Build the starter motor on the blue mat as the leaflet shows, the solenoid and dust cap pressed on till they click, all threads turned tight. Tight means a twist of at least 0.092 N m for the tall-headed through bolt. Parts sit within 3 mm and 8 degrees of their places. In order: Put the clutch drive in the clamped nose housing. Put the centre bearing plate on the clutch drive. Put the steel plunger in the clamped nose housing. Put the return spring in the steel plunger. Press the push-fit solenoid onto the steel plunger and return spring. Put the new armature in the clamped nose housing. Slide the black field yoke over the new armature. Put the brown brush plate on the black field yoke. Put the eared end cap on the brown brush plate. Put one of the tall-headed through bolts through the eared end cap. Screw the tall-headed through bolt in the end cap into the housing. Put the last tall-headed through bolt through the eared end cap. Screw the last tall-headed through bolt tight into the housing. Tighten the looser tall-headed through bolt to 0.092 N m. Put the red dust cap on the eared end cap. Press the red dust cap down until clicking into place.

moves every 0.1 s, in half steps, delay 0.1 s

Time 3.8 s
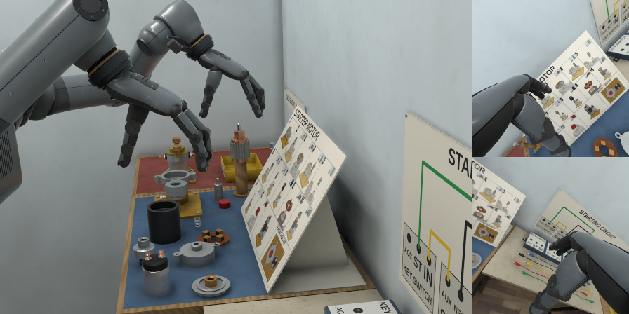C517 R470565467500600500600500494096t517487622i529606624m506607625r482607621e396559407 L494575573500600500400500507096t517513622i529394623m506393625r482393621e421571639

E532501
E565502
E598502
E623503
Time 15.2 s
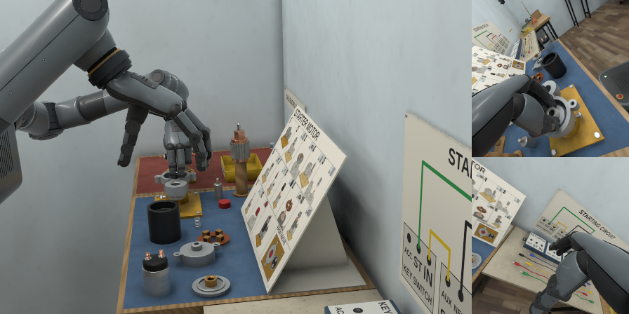C517 R470565467500600500600500494096t517487622i529606624m506607625r482607621e396559407 L455627630497600499477501597015t517468623i525436625m506438624r486457556e368594652

hold
L500502500t502488496i499508498m500505498
Lt501496499i500503499m500502499
Lt500501500i500499500m500499500
Lt500501500m500498500
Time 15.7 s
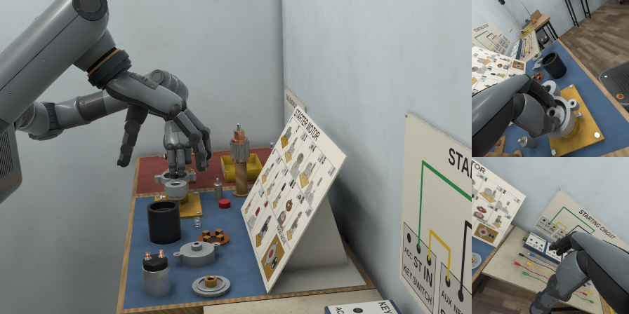C517 R470565467500600500600500494096t517487622i529606623m506607625r482607621e396559407 L455627630498600498477501597017t518470624i525435625m506438624r486457556e368595652

Lt500501500i500498500m500497500
Lt500502500i500497500m500496501
Lt500504500i500496500m500495501
Li500498500m500494501
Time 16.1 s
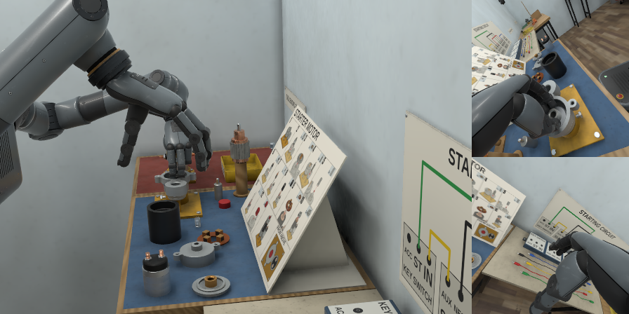C517 R470565467500600500600500494096t517487622i529606624m506607625r482607621e396559407 L455627630497600499477501597020t518471623i525432625m506436623r486457556e368595652

Lt500504500m500493501
Lt500504500m500493501
Lt500505500m500493502
Lm500493502
L501498498t500505501m500492502
L501476498t500506501
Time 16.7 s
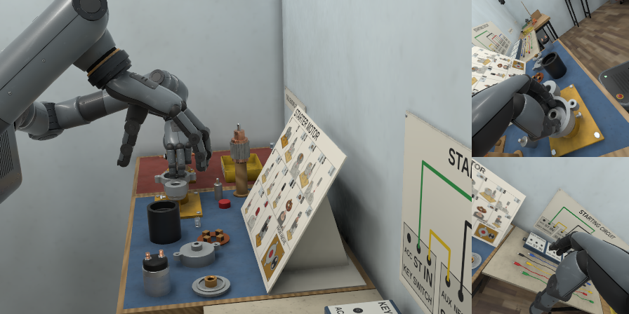C517 R470565467500600500600500494096t517487622i529606624m506607625r482607621e396559407 L455627630497600499477501597024t518473623i525431625m506433623r486457556e368594652

L502454491
L509448462t500502500m500500501r500501502
L515456429t500499500m500504500r500502506
L521480408r500503507e530488503
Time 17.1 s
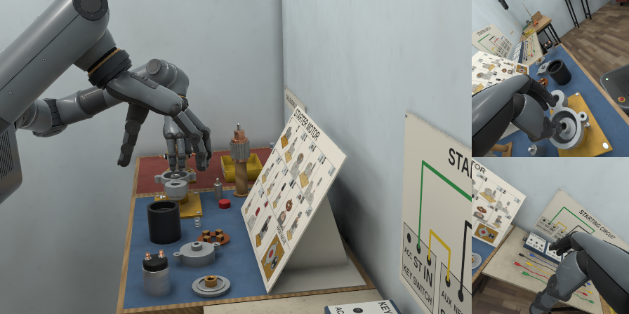C517 R470565467500600500600500494096t517487622i529606624m506607625r482607621e396559407 L457617622497600499477501597030t518477623i525431625m506429625r487458559e371592653

L524502401t499498500r500502506e532492501
L525512399r500500505e537498497
L525514396500500497500r500500503
L522514397
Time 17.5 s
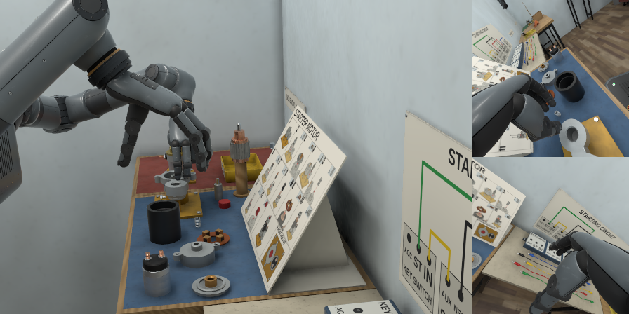C517 R470565467500600500600500494096t517487622i529606624m506607625r482607621e396559407 L462619600497600499477500597027t517475623i525431625m506431625r487460566e380591652

L523514395r500500501
R500500500 L526514395
R500500500 L526514395500500497500
L524514394
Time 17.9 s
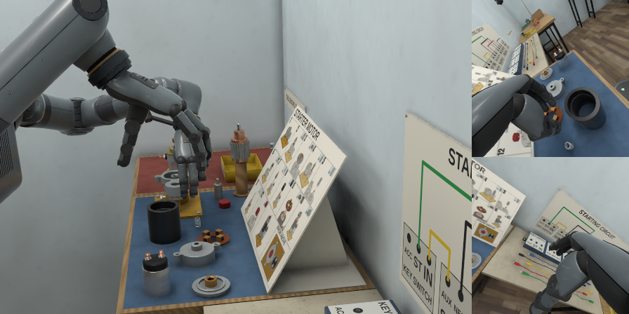C517 R470565467500600500600500494096t517487622i529606623m506607625r482607621e396559407 L468622577498600500477500597027t517475623i525431625m506431625r487460567e394593648

L523514395
L524514394500500497500
L524516394
L523516395
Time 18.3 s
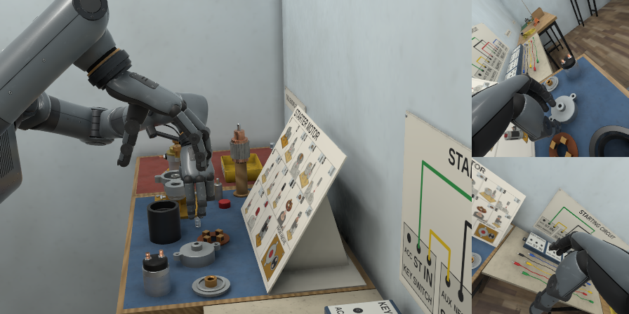C517 R470565467500600500600500494096t517487622i529606623m506607625r482607621e396559407 L473625554499600500477500597027t517475623i525431625m506431625r487460567e409598638

L522514394
L523514395500500497500
L523514395
L522516400
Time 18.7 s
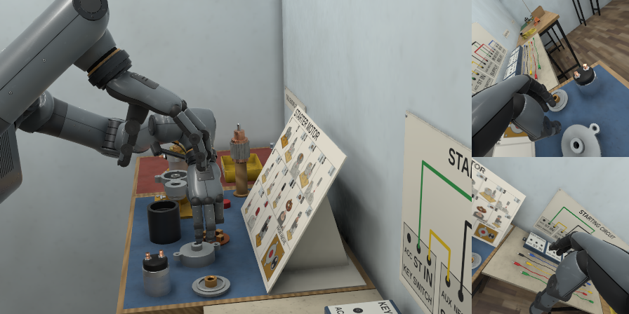C517 R470565467500600500600500494096t517487622i529606624m506607625r482607621e396559407 L478628531499600500477500597027t517475623i525431625m506431625r487460567e423602623

L521520408500500497500
L513530440
L504534471
L500524493
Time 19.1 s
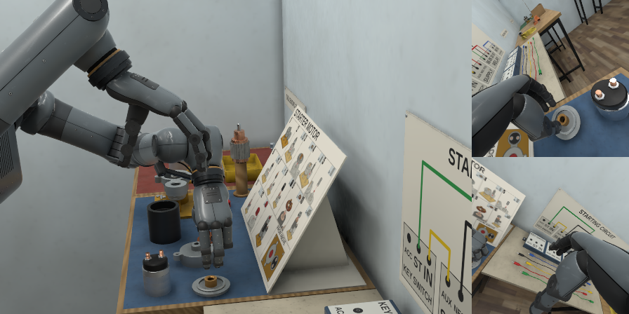C517 R470565467500600500600500494096t517487622i529606623m506607625r482607621e396559407 L481634517500600500477500597027t517475623i525431625m506431625r487460567e428605612

hold
hold
hold
L500518500
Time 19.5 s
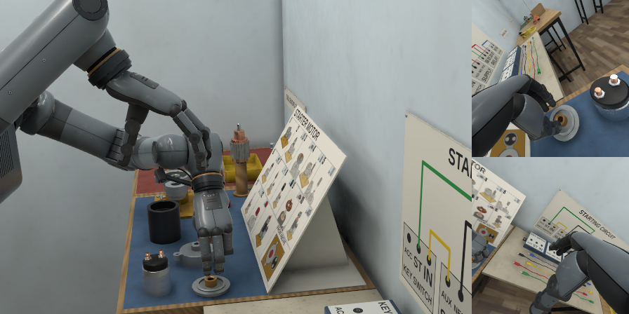C517 R470565467500600500600500494096t517487622i529606623m506607625r482607621e396559407 L481635518500600500477501597027t517475623i525431625m506431625r487460567e427605612

L499534504
L499538504
L502532501
L500520500
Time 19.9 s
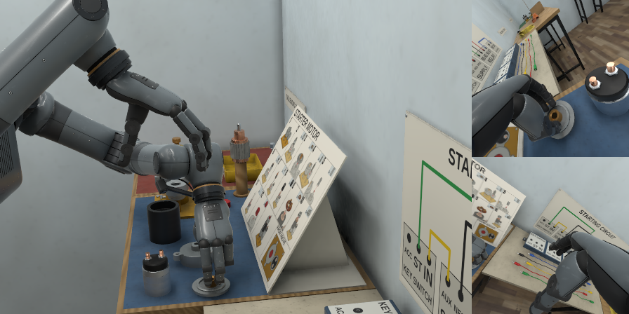C517 R470565467500600500600500494096t517487622i529606624m506607625r482607621e396559407 L481642518500600499477501597028t517475623i525431625m506431625r487460567e426608612

hold
hold
hold
L499506502t501500500i500502500m500503500
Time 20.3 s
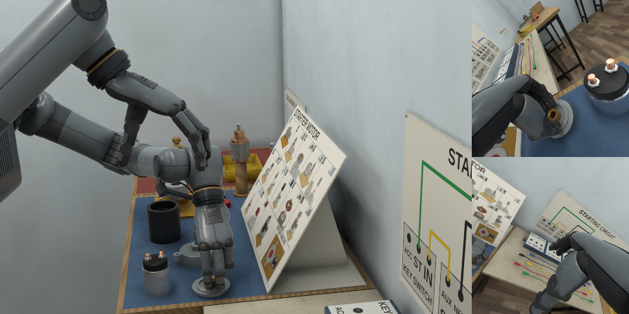C517 R470565467500600500600500494096t517487622i529606623m506607625r482607621e396559407 L481643518501600499477501597028t516476623i525431625m506431625r487460567e425608612

L499504502i500505500m500505500
Lm500505500
Li500505500m500505500
Li500505500m500505500
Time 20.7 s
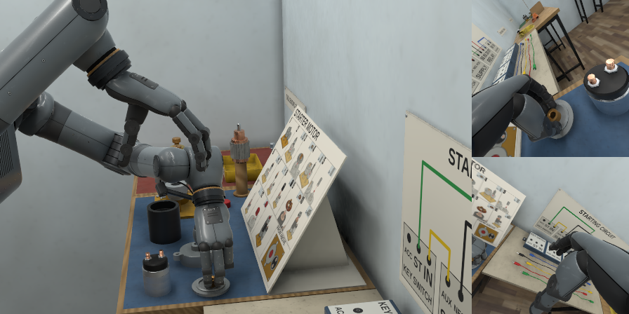C517 R470565467500600500600500494096t517487622i529606624m506607625r482607621e396559407 L481643518500600499477501597023t517476623i525436625m506437625r487460567e425608612

Li500505500m500505500
Lt500499500i500501500m500501500
Lt500493499i500503499m500502499r500500499
Lt501487498i500505498m500504498r500500497
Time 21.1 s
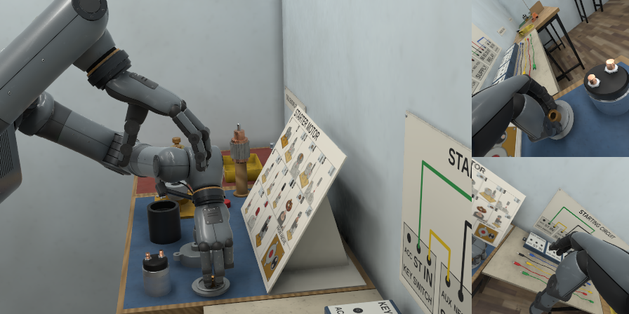C517 R470565467500600500600500494096t517487622i529606624m506607625r482607621e396559407 L481642518500600500477500597021t517476623i525438625m506439625r487460567e426608612

Lt501485497i499507498m500506497
Lr500500497
Lt501487497i499508498m500507498r500500497
Lr500500497
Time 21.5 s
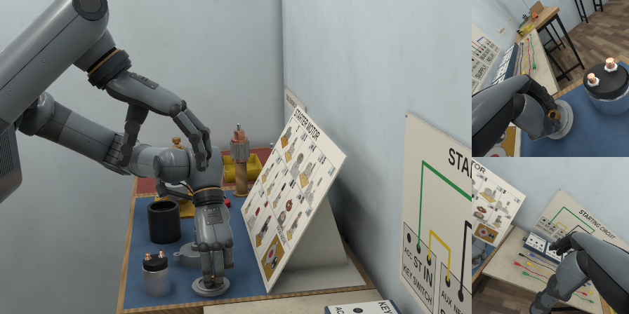C517 R470565467500600500600500494096t517487622i529606624m506607625r482607621e396559407 L481643518500600500477501597015t517472623i525439625m506440624r487460563e425608612

Lr500500497
Lr500500497
hold
L500498500r500499497
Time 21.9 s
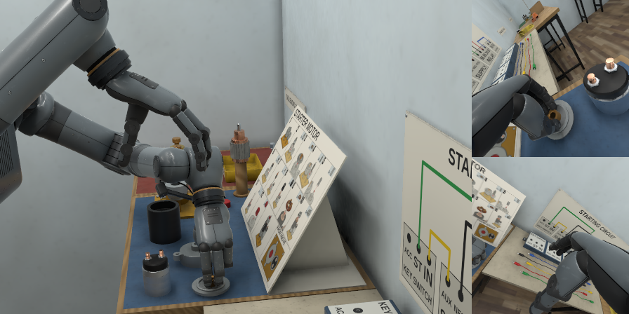C517 R470565467500600500600500494096t517487622i529606624m506607625r482607621e396559407 L481643518500600499477501597015t517472623i525440625m506441624r487460559e425608612

L500478503
L499450504
L496424515m500506497r500499499
L493410527
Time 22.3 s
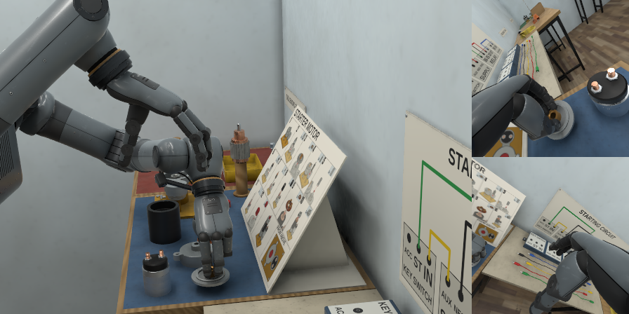C517 R470565467500600500600500494096t517487622i529606624m506607625r482607621e396559407 L481633519500600499477501597015t517472623i525440625m506441625r487458557e427605614

L487416550
L485434571
L482458588
L477476598
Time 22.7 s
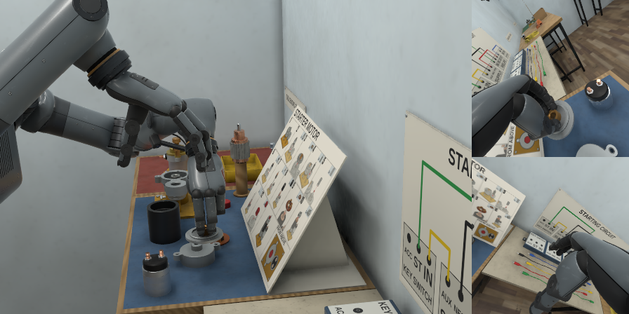C517 R470565467500600500600500494096t517487622i529606624m506607625r482607621e396559407 L477618537501600499477501597015t517472623i525440625m506441624r487458557e423599625

L476488599
L478494600
L476498602
L478498603
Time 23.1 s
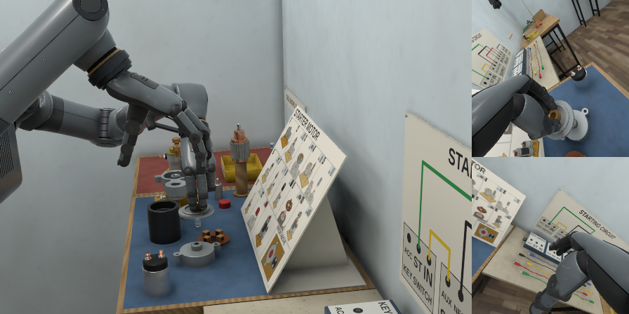C517 R470565467500600500600500494096t517487622i529606624m506607625r482607621e396559407 L472617556501600500477501597015t517472623i525440625m506441624r487458557e409596639

L478496603
L476496602e430486540
L476498602
L476498602
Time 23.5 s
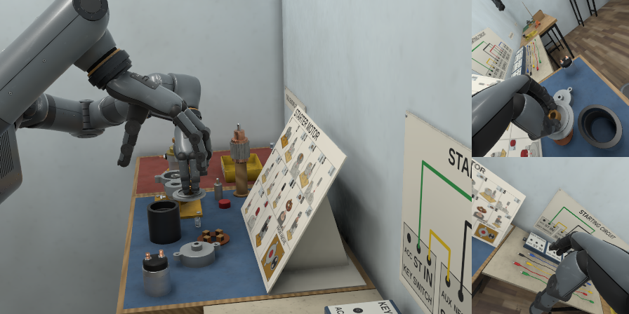C517 R470565467500600500600500494096t517487622i529606624m506607625r482607621e396559407 L467616578501600500477500597015t517472623i525440625m506441624r487458557e393593649

L476498602
L478498603
L477498605499500502500
L476498602
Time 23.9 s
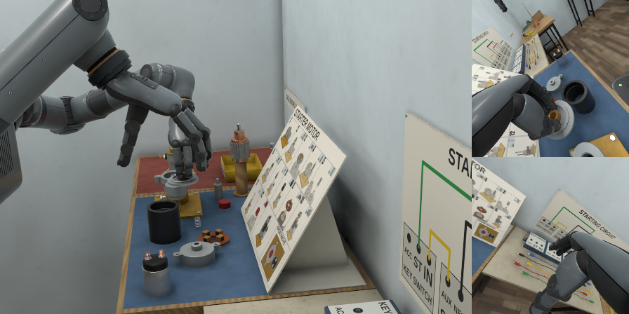C517 R470565467500600500600500494096t517487622i529606624m506607625r482607621e396559407 L462615600501600499478501597015t517472623i525440625m506441624r487458557e379592652

L476498602
L476498602
L477502598
L479508589
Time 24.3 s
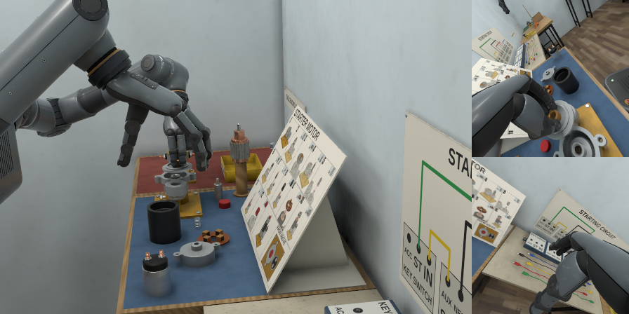C517 R470565467500600500600500494096t517487622i529606624m506607625r482607621e396559407 L456614624501600499478501598015t517472623i525440625m506441624r487458557e371593653

L486520559
L493530530
L498522509
hold
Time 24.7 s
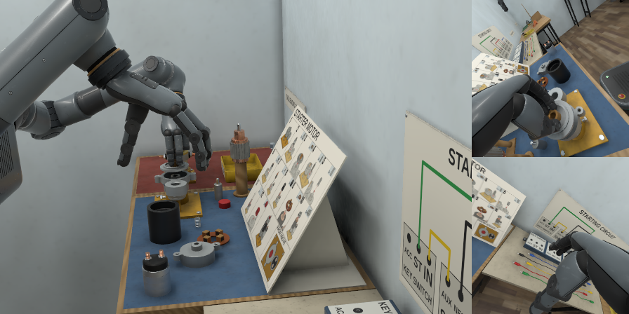C517 R470565467500600500600500494096t517487622i529606624m506607625r482607621e396559407 L455619630500600500478500598015t517472623i525440625m506441624r487458557e368594652

L500500500
hold
hold
hold
L501508496
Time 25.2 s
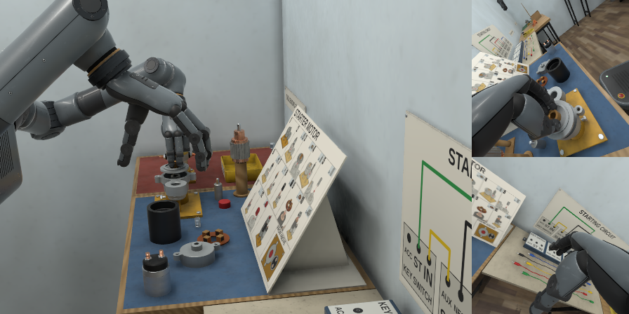C517 R470565467500600500600500494096t517487622i529606624m506607625r482607621e396559407 L455619630500600500478500597015t517472623i525440625m506441624r487458557e368594652

L500516493500500503500
L501518496
L501516498
hold
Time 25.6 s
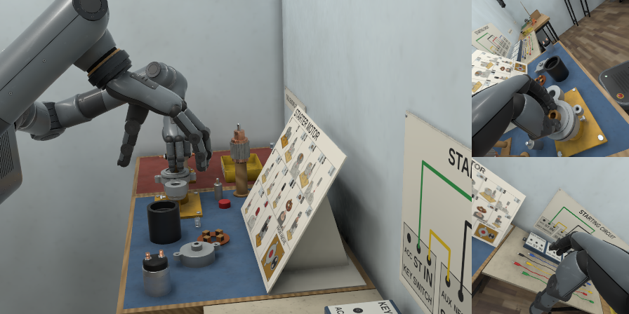C517 R470565467500600500600500494096t517487622i529606624m506607625r482607621e396559407 L455623629499600500478500597015t517472623i525440625m506441624r487458557e368595652

hold
L500502500t501490497i500505498m500504498r500499500
Lt500496499i500502499m500501499r500499500
Lt500501500i500499500m500499500r500501500
Lt500501500i500499500m500499500r500501500
Lt500502500i500498500m500498500
Lt500502500i500498500m500498500
Lt500506500i501493500m500492500r500500502
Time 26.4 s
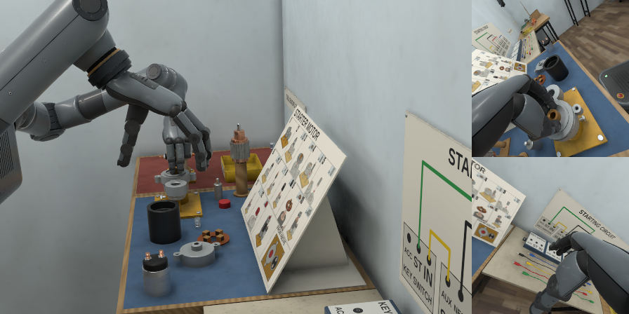C517 R470565467500600500600500494096t517487622i529606624m506607625r482607621e396559407 L455623629499600500478500597020t517474623i525437625m506438624r487458557e368595652

Lt500508500i501492500m500491500r500501505
Lt500509500i501492500m500492500r500501507
Lt500509501i501492501m500493501r500502506
L499502502t500509501i501494501m500495501r500501505
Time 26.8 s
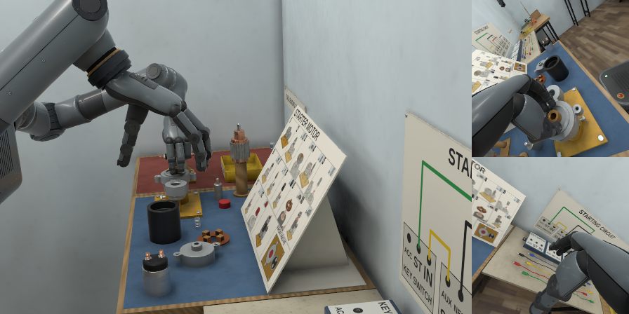C517 R470565467500600500600500494096t517487622i529606624m506607625r482607621e396559407 L455623629499600500478500598032t517478623i526428625m506429624r487460564e369595652

Li500499500r500500503
L499498504t500509501i500501500m500499500
L498482506i500502500m500502500r500500501
L504464505t500503501
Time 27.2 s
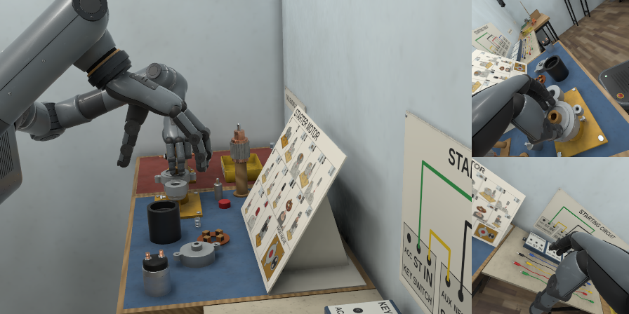C517 R470565467500600500600500494096t517487622i529606624m506607625r482607621e396559407 L455621629499600500478500597041t517485624i526428625m506427625r487460566e369595652

L528462506501500496500t500494500
L557476507503500490500t500492500
L572508511504500488500
L575536513501500488500t500496500
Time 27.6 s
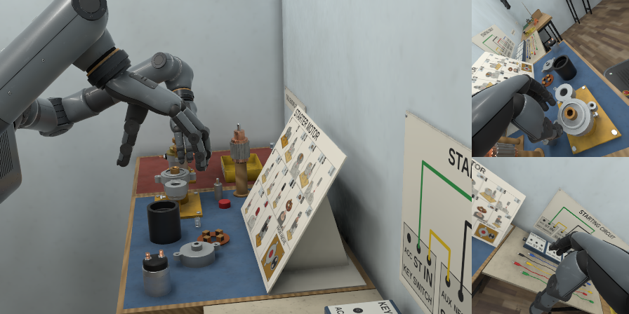C517 R470565467500600500600500494096t517487622i529606624m506607625r482607621e396559407 L468618632505600502478500597033t517479624i526429625m506429625r487460566e377592652

L572546514501500488500e543504492
L563544512502500487500
L548532509503500490500
L532522504502500494500
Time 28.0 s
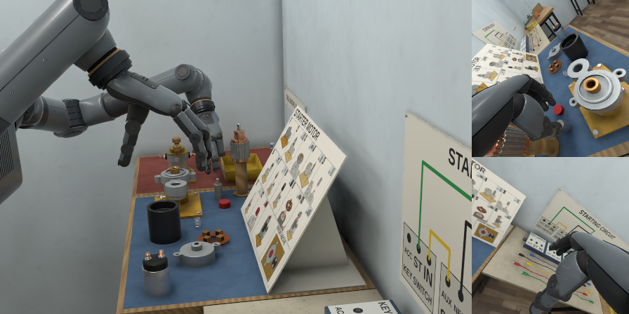C517 R470565467500600500600500494096t517487622i529606624m506607625r482607621e396559407 L480626634512599503478500598032t517478624i526429625m506429625r487460566e386594650

L516512502
hold
hold
hold
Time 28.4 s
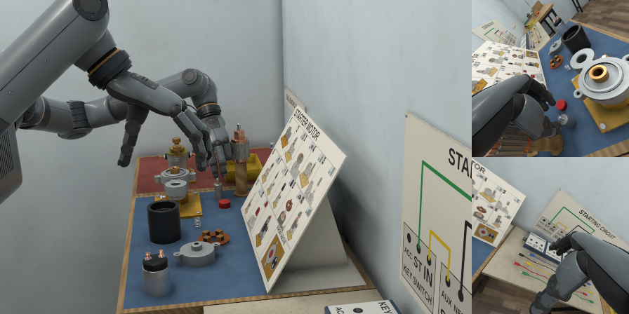C517 R470565467500600500600500494096t517487622i529606624m506607625r482607621e396559407 L482627635513599503478500598032t517478624i526429625m506429625r487460566e388594650

hold
L502514501
L502528504
L500534503
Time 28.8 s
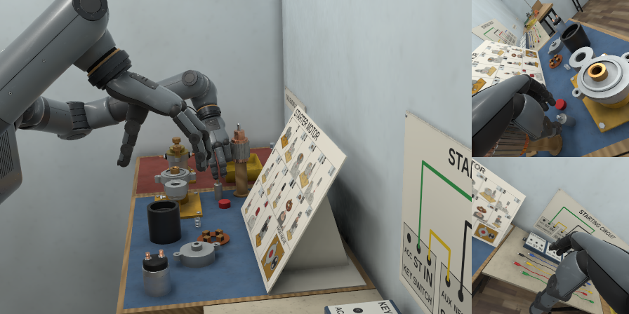C517 R470565467500600500600500494096t517487622i529606623m506607625r482607621e396559407 L482630635513599503478500597032t517478624i526429625m506429625r487460566e388595649

L499534502
L498532499
L498526499
L500514500
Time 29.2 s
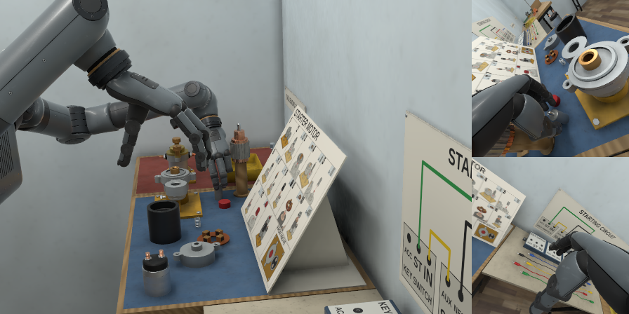C517 R470565467500600500600500494096t517487622i529606624m506607625r482607621e396559407 L482638635513599503478500598032t517478624i526429625m506429625r487460566e387598648

L500504500
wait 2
Lt500494500i499506500m500505500
hold
Lt500494500i499506500m500506500
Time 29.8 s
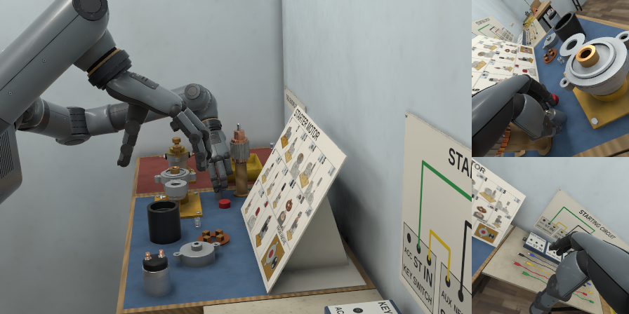C517 R470565467500600500600500494096t517487622i529606624m506607625r482607621e396559407 L482638635513599503478500597024t517474624i525433625m506432625r487460566e387598648

Lt500495500i499507500m500506500
Lt500495500i499506500m500506500
Lt500495500m500506500
Lt500500499i500501499m500506499
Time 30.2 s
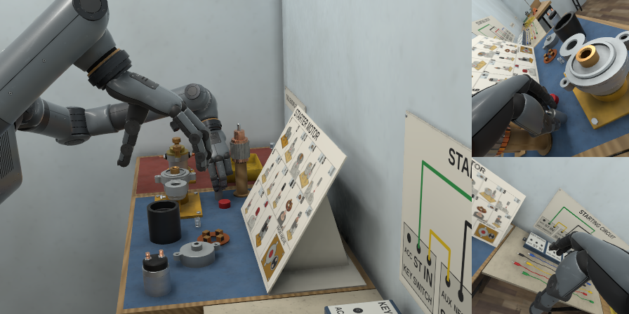C517 R470565467500600500600500494096t517487622i529606623m506607625r482607621e396559407 L482638635513599503478500597016t517470625i525438626m506438625r487460566e387598648

Lt500493498i500505499m500502499
Lt501488497i499507498m500503498r500500498
Lt501487497r500500497
Lm500504498
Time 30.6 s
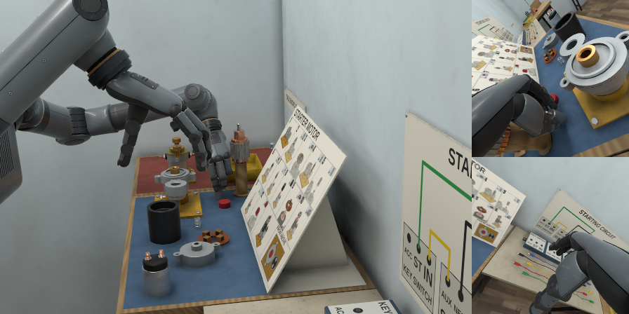C517 R470565467500600500600500494096t517487622i529606624m506607625r482607621e396559407 L482638635513599503478500597014t516470624i525439625m506439625r487460565e387598648

Li499507498r500500497
Lr500500497
hold
Lr500500497
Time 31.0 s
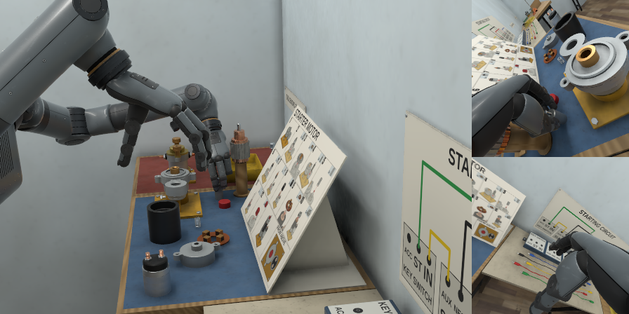C517 R470565467500600500600500494096t517487622i529606624m506607625r482607621e396559407 L482638635513599503478500597014t516470624i525439625m506439625r487460561e387598648

L500486500
L500462500
L495434496501496498500r500499498
L487412490501494498500
